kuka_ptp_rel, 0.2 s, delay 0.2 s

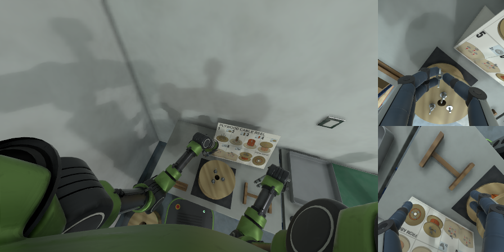R joints 31 -17 113 -18 -60 -152, 352 -422 188, 0 0 -100, -56 83 0, 112, tips 0 -65 145, 12 64 147, -12 64 147. L joints -33 5 92 23 -64 142, 463 -69 192, 1 0 -100, 40 -92 0, 5, tips 0 12 145, 12 -11 147, -12 -11 146. Torso joints 842. Base. Camera 103 10 1033, 55 9 -83, 15 -99 0

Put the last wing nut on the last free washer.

R: GRIP(112.2)
L: PTP_REL {A1 -5.66, A2 0.88, A3 -1.44, A4 2.63, A5 -2.35, A6 -5.60}
L: GRIP(0.0)
